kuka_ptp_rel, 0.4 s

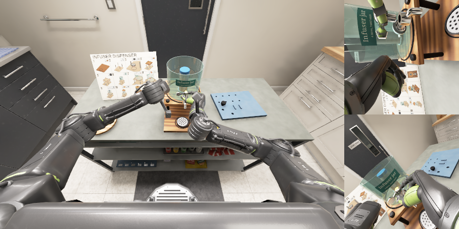R joints 43 31 -67 126 -21 -89 151, 517 -69 229, 78 54 -31, 57 -82 0, 11, tips 15 29 124, 15 66 125, 7 44 66, -10 42 58, -21 41 53. L joints 59 23 -65 104 14 -84 6, 576 83 181, 49 50 -71, -71 70 0, 0, tips 21 -44 80, 18 -47 124, 6 -44 74, -10 -40 66, -22 -39 60. Torso joints 461. Base. Head 0 52. Camera 99 0 604, 62 0 -78, 0 -100 0

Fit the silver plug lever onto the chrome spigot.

R: PTP_REL {A1 0.19, A2 -0.40, A3 -0.65, A4 -0.25, A5 -0.47, A6 -0.66, A7 -1.09}
R: GRIP(0.0)
L: PTP_REL {A1 -0.02, A2 0.10, A3 0.04, A4 0.02, A5 0.03, A6 0.07, A7 -0.04}
